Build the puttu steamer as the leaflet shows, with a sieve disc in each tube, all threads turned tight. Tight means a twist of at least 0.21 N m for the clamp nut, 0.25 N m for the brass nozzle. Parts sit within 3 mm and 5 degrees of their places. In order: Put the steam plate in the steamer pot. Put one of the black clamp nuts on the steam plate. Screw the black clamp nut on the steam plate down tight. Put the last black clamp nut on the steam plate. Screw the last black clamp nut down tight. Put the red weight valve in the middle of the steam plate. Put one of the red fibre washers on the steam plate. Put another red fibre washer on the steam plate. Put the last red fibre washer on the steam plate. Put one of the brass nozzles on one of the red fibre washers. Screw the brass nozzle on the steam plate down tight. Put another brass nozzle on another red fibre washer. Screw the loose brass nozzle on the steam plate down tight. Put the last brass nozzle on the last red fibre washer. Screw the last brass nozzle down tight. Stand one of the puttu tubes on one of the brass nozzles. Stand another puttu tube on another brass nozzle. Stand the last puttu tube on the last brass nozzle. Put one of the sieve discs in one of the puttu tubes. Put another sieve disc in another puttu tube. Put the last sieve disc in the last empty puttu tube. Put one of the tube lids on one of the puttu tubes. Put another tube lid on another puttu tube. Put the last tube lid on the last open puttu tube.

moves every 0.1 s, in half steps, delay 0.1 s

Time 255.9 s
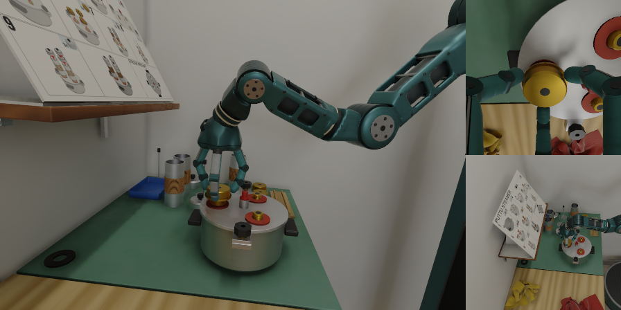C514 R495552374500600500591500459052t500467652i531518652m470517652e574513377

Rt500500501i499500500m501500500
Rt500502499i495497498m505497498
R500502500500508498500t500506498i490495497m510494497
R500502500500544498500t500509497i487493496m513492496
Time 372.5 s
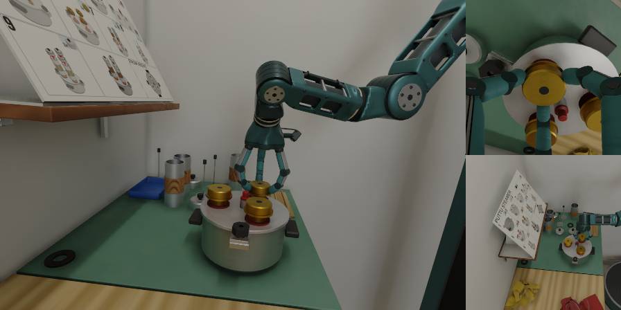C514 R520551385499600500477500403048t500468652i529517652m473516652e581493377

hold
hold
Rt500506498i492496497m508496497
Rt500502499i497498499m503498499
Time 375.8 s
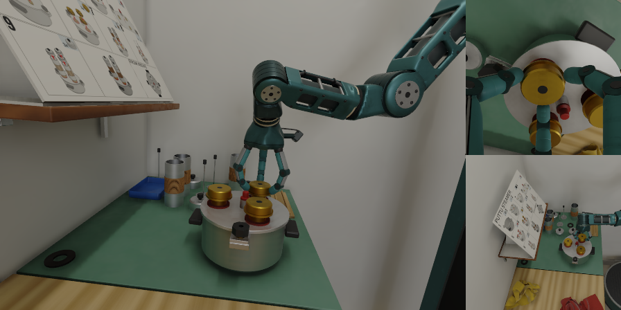C514 R520551384500600500500500400055t500463652i532518652m470517652e585495377

R502500502500390500500
R502498502500390500500
R500500502500390500500t500502500i499499500m502499500
R500500502500392502500t500505500i497498500m503498500
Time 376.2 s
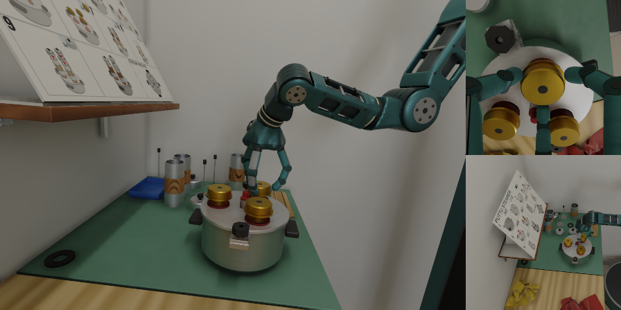C514 R520551384501600500570499429056t500463652i532519652m470518652e597502380

R500500500498400502500
R500500500498434502500t500505500i497498500m503498500
Rt500502500i499499500m501499500
R500502500500496500500t500505498i493496498m506497498
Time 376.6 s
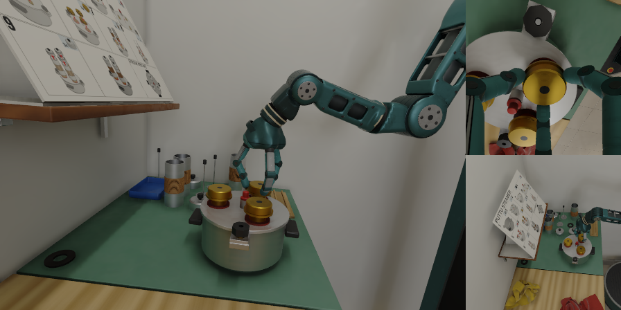C514 R520551384500600500595500470051t500467653i531518652m472516652e602504383

R500502500500508500500t500508497i488493496m511494496
R500502500500544500500t500509497i487493496m512493496
R502500500500582498500
R500500500500604498500
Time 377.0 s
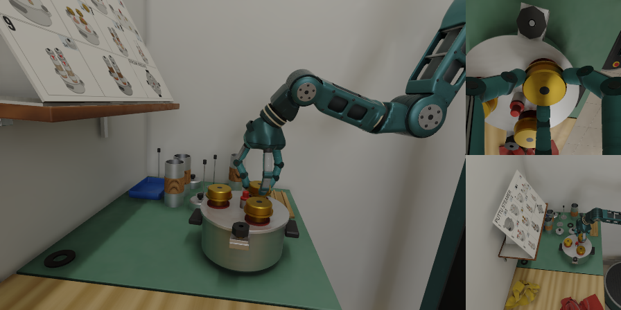C514 R520551384500600499583500444048t500468652i530517652m473515652e600503381

R500500500502610500500m511494496
R502500498502610500500
R502500498502610500500
R502500498500610498500
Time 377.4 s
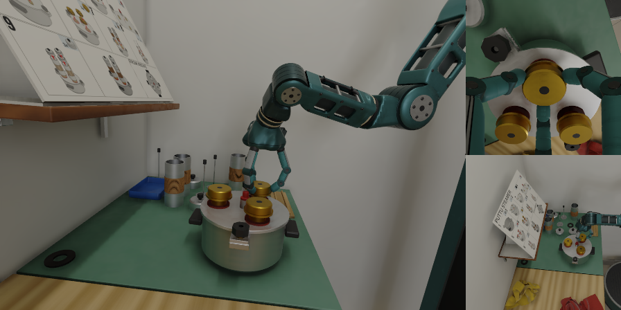C514 R520551385499600500521500402048t500468652i529517652m473515652e589498378

R502500498500604498500
R502498498500568498500
hold
hold
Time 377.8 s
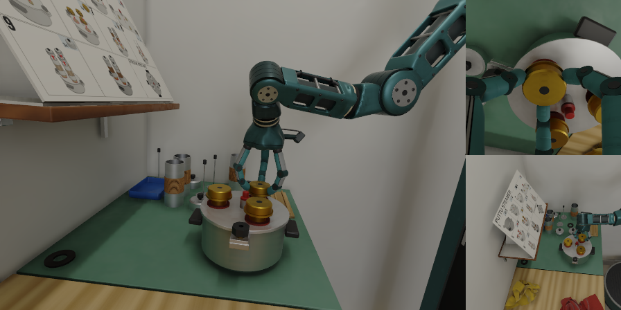C514 R520551385499600500472500404048t500468652i529517652m473515652e581493377

R501498496500500498500
hold
hold
Rt500507498i491495497m508496497
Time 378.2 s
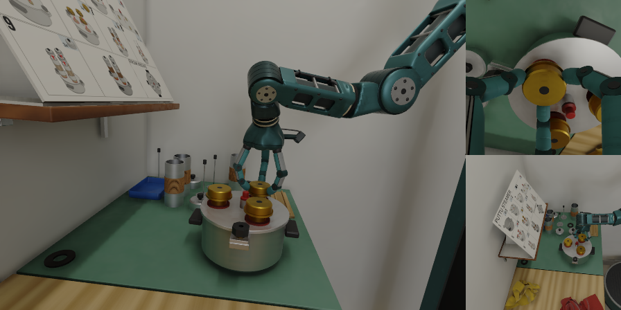C514 R520551385500600501471501404048t500468652i529517652m473515652e580492377

R501500496498500500500t500502499i497498499m503499499
Rt500499500i501500500m499500500
R501500496500490500500t500499500i501501500m499501500
R501500496500454500500t500498500i502501500m499501500
R502500498500416500500t500498500i502501500m498501500
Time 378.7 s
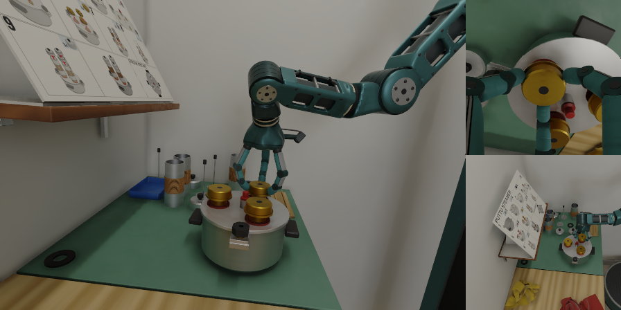C514 R520551384500600500476500403052t500465652i530518652m472516652e582494377

R502500500500396500500t500498500i502501500m498501500
R500498500500392500500m498501500
R500500502500390500500
R500500502500390500500t500503500i498499501m502499501
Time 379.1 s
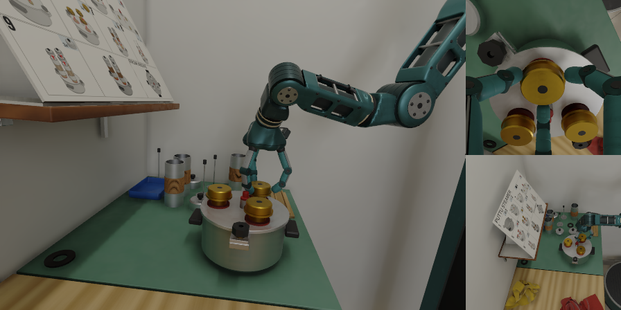C514 R520551384500600500547500412056t500463653i532519652m470517652e594501379

R500502502500392500500t500505500i497498501m503498501
R500500500498400502500t500505500m504498500
R500500502498434502500t500501500i499499500m501499500
Rt500504499i494496498m505497498
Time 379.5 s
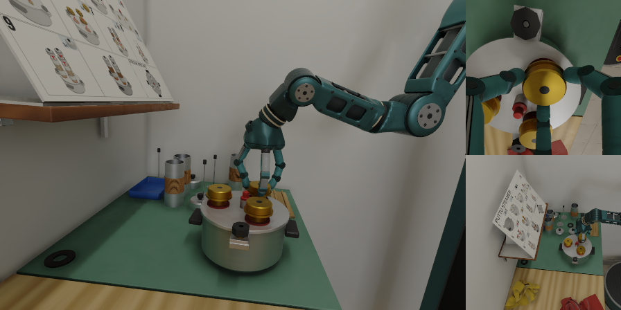C514 R520551384500600500594500465051t500467653i531518653m472516653e602504383

R500502500500496500500t500508497i489494496m510494496
R500502500500508500500t500510497i487492495m513492495
R502500500500544500500
R502500500500582500500
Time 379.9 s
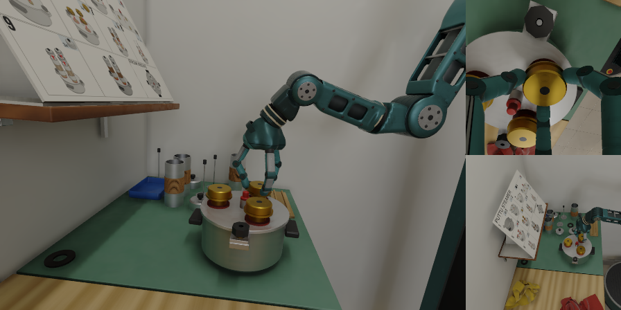C514 R520551384500600500594500466048t500468652i530517652m473516652e601504382

R500500500500604500500
R502500500500610498500
R502500498502610498500
R502500498502610498500
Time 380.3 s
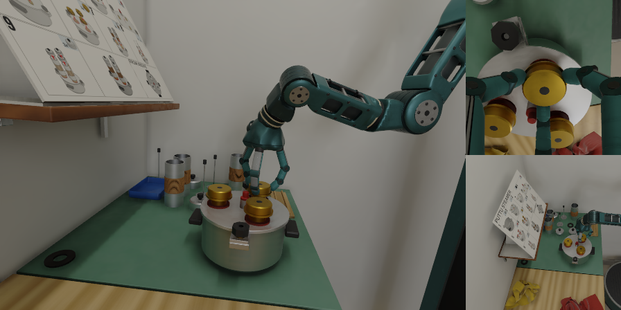C514 R520551385500600499548500412048t500468652i529517652m473516652e592499379

R502500498500610498500
R502498498500604498500t500507498i491495497m509495497
R502498498502568498500t500502499i497498499m503498499
R501498496500528498500t500499500i501500500m499500500
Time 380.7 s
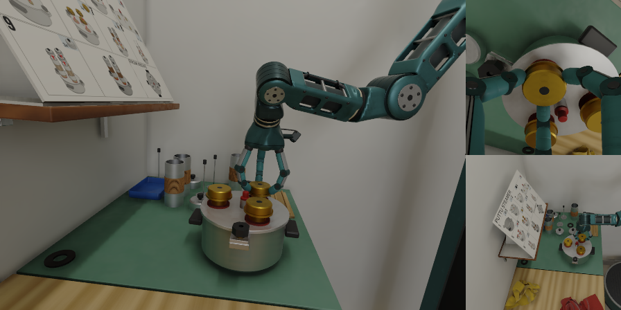C514 R520551385499600500484500401048t500468652i529517652m473516652e583494377

Rt500499500i501501500
R502498498500492500500t500499500i502501500m498501500
R500500498500456500500t500499500i502501500m498501500
R500502498500418500500t500498500i502501500m497502500
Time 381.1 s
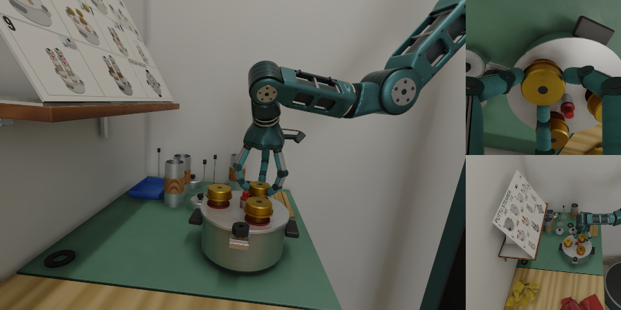C514 R520551384500600500476500403053t500465652i531518652m471517652e582494377

R502502500500396500500t500498500
R502500502500390500500m499501500
R502498502500390500500m498501500
R500500502500390500500t500503500i498499500m502499500
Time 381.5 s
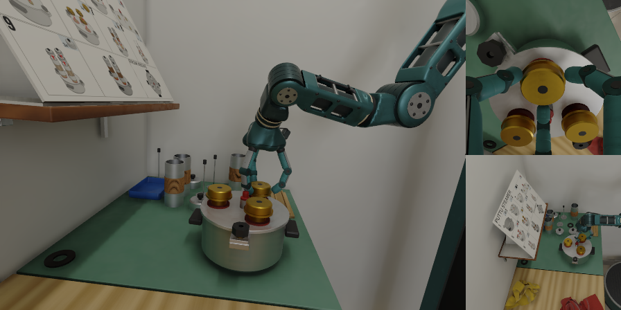C514 R520551384501600500547500412057t500463653i533519652m469518652e594501379

R500500502500392502500t500505500i496498500m504498500
R500500502500400502500t500505500
R500500500500434502500t500505500i496498500m504498500
R500500500498472500500t500502499m502499499
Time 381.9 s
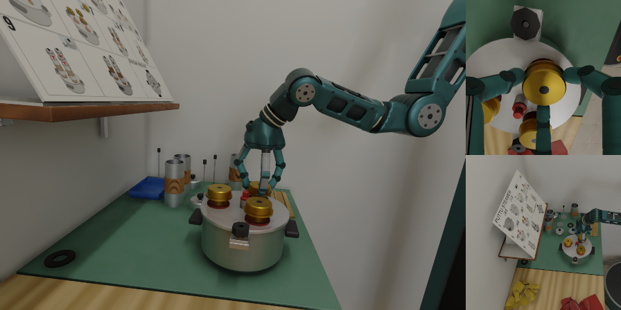C514 R520551384500600500594500465051t500466653i531518652m471517652e602504382

Rt500506498i492496498m507496498
R500502500500506500500t500509497i487493496m511494496
R500502500500534500500t500510497m512493496
R500500500500562500500i488493496
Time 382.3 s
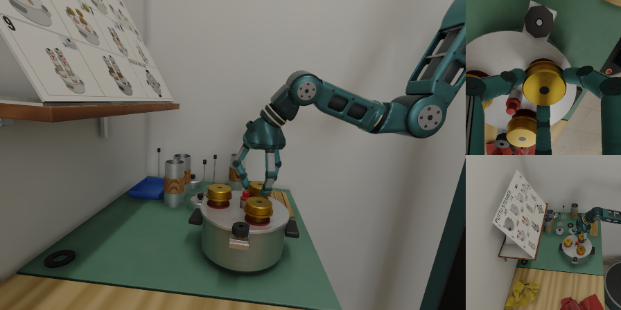C514 R520551384500600500595500469049t500468652i530517652m472516652e602504383

R500500500500578500500m511494496
R500500498502576500500
R500500498502548500500
R500500500500520500500
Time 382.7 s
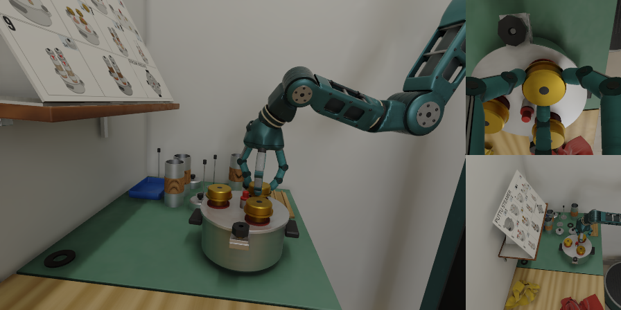C514 R520551384500600500566500425048t500468652i529517652m473516652e596502380

hold
hold
hold
hold
hold
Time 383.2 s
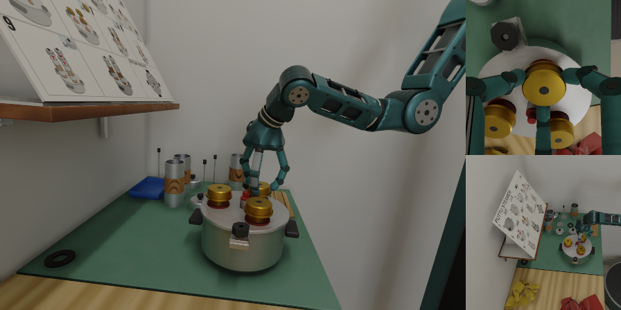C514 R520551384500600500564500423048t500468652i529517652m473516652e596501380

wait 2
Rt500515495i481489492m517490493
Rt500521492i474485487m524486488
R502502500500508500500m525486488
R502504500500522500500i474485487
R502506500500532500500
R500506500500536500500m525486488
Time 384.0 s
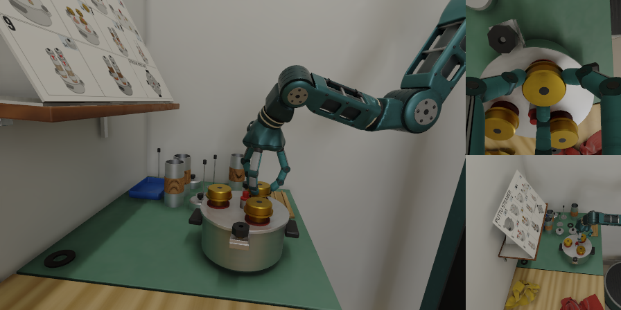C514 R520551385500600500556500417047t500468652i529517652m473515652e595501379

R500506498500536498500
R500504498500536498500
R502504500500536498500
R502504500500536500500
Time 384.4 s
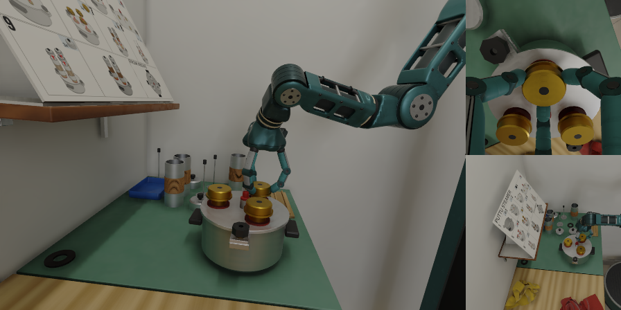C514 R520552385500600500531500405047t500468652i529517652m473515652e590499378

R502504498500538500500
R502504498500538498500
R502504500500538498500
R502504500500538498500
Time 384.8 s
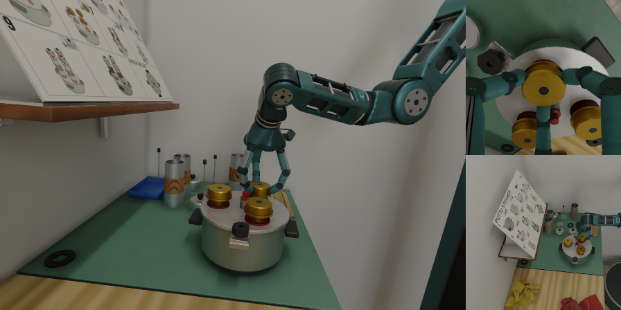C514 R520552385499600500507500400047t500468652i529516651m473515652e586496377

R502504500500532498500
R502504500
hold
R502504500500506500500
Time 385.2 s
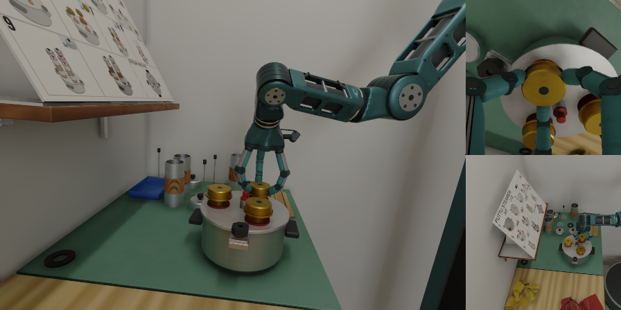C514 R520552385500600500495500400047t500468652i528516651m474515651e584495377

hold
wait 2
Rt500511496i487492495m513493495
Rt500501500i499500500m501500500
Rt500499500i501500500m499500500
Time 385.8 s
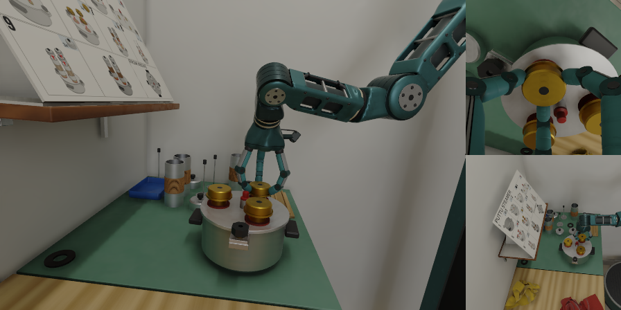C514 R520552385500600501494501400048t500468652i529517652m473515652e584495377

Rt500498500i501501500m499501500
Rt500498500i501501500m499501500
Rt500498500i502501500m498501500
Rt500495500i505503500m494503500
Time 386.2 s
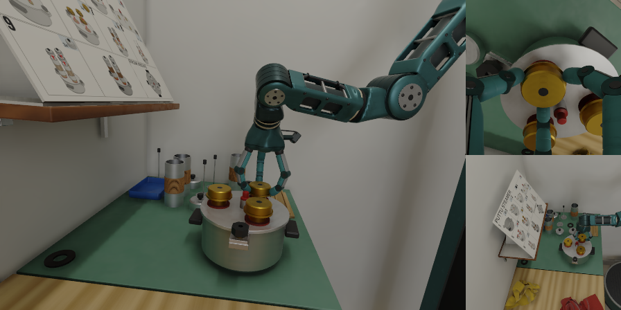C514 R520552384500600501492501400053t500465652i531518652m471517652e584495377

Rt500495500i503502500
Ri502501501
Ri501500501
R500492500
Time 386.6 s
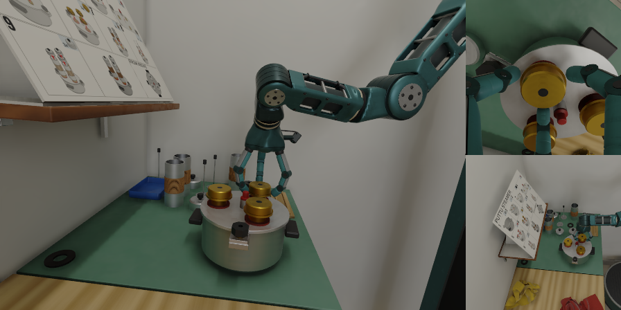C514 R520552384500600501492501400063t500460652i534520652m466520652e584495377

R500478500
R500466500
R500464500
R500472500
